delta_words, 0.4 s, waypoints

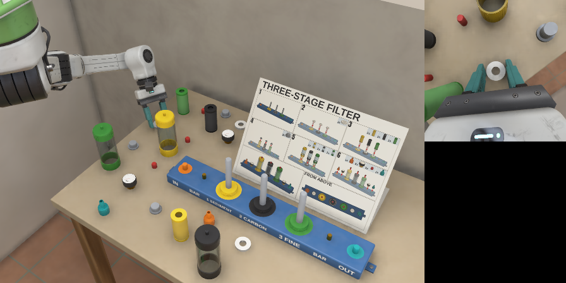R -214 985 1181, 22 86 -47, -90 0 -43, 45. Base. Camera 1002, -2 68 74, 100 3 0

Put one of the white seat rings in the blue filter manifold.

R up 5 tipaway 0 close 9 B500500500
